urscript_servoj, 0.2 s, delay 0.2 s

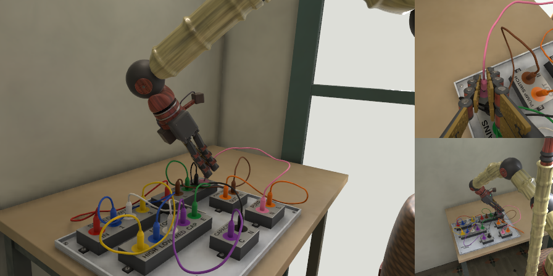R joints -29 44 8 78 -27 78 -34, 601 175 72, -16 -60 -79, -97 24 1, 10. Torso joints 141. Camera 107 737 316, 65 -73 -22, -74 -67 6
servoj([-0.5056, 0.7746, 0.1460, 1.3694, -0.4724, 1.3676, -0.6021])
rq_move(236)
set_torso([0.141])

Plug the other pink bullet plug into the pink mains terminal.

servoj([-0.4600, 0.6692, 0.1702, 1.4627, -0.3703, 1.1740, -0.6655])
rq_move(255)
